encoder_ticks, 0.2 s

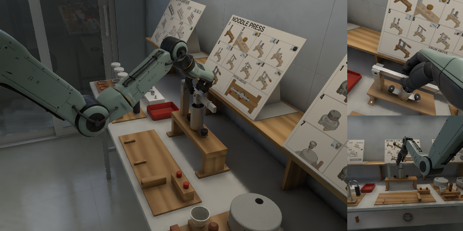R joints -18 33 88 3 -77 28, 748 274 269, 4 36 -93, 100 -4 3, 6, tips 20 42 149, 31 67 151, 8 68 149, -13 52 67. Torso joints 745. Camera 280 -692 746, 32 81 -49, 94 -35 2
1838,2418,3053,2080,1167,2370,6,20,42,149,31,67,151,8,68,149,-13,52,67,745

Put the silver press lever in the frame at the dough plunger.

1838,2418,3053,2080,1167,2370,0,19,42,149,31,67,151,8,68,150,-13,52,67,745
